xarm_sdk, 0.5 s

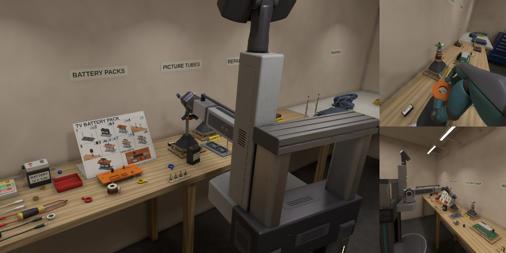R 764 6 1021, 48 16 -86, 31 -95 0, 24, tips 17 17 107, 16 79 106, 7 34 79, -8 30 71, -17 31 63. Base. Camera -748 727 1603, 84 -41 -35, -43 -90 2
arm.set_servo_cartesian([764.0, 6.1, 1021.4, -179.7, -30.3, 18.0])
arm.set_gripper_position(222)
arm.move_thumb(16.8, 17.3, 106.6)
arm.move_index(15.9, 79.4, 106.0)
arm.move_middle(6.8, 33.8, 78.6)
arm.move_ring(-8.0, 29.6, 70.7)
arm.move_little(-17.4, 31.0, 63.3)
base.move(0.0, 0.0, 0.0)

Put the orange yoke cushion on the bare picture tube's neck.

arm.set_servo_cartesian([770.1, 11.4, 1005.1, -179.7, -30.4, 18.0])
arm.set_gripper_position(88)
arm.move_thumb(16.9, 19.8, 106.0)
arm.move_index(15.9, 76.2, 105.3)
arm.move_middle(6.9, 33.8, 79.1)
arm.move_ring(-8.2, 29.3, 70.2)
arm.move_little(-17.2, 31.0, 64.8)
base.move(-0.1, 0.0, 0.0)
